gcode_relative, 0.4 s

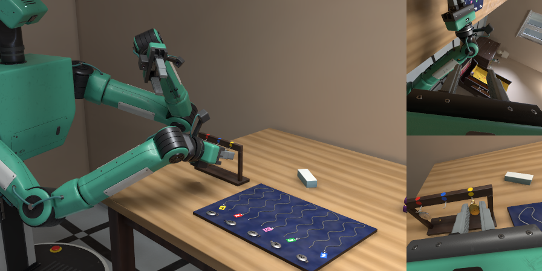R 766 84 887, 27 89 -36, 96 -29 -1, 19. L 577 53 1072, 64 -65 -41, 40 -17 90, 48. Camera 1348 -1061 1366, -47 82 -31, 87 49 -1

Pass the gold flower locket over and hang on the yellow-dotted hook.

T1 G91 G1 X-0.3 Y0.5 Z-0.1 A0.0 B0.0 C0.0 S34.1
